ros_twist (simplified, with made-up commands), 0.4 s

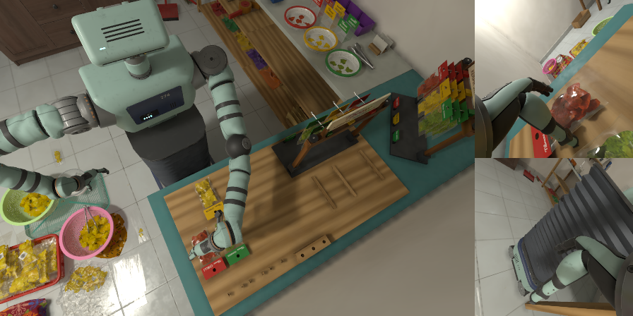R 63 -379 695, 1 0 -100, -50 87 -1, 81, tips 13 -10 103, 18 89 104, 3 90 105. L 580 -90 825, 0 0 -100, 3 100 0, 81, tips 13 12 102, 17 -91 103, 3 -91 105. Base. Camera 663 -43 1749, -33 24 -91, 51 86 4

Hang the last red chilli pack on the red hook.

right_twist: {linear: {x: 0.000, y: 0.000, z: 0.000}, angular: {x: 0.00, y: 0.00, z: 0.00}}
right_gripper: {position: 0.081}
right_thumb: {thumb_x: 0.000, thumb_y: 0.000, thumb_z: 0.000}
right_index: {index_x: 0.000, index_y: 0.000, index_z: 0.000}
right_middle: {middle_x: 0.000, middle_y: 0.000, middle_z: 0.000}
left_twist: {linear: {x: 0.000, y: -0.001, z: -0.044}, angular: {x: 0.00, y: 0.01, z: -0.01}}
left_gripper: {position: 0.080}
left_thumb: {thumb_x: 0.000, thumb_y: -0.013, thumb_z: 0.003}
left_index: {index_x: 0.000, index_y: 0.008, index_z: 0.004}
left_middle: {middle_x: 0.000, middle_y: 0.014, middle_z: 0.002}
cmd_vel: {linear: {x: 0.000, y: 0.000}, angular: {z: 0.000}}
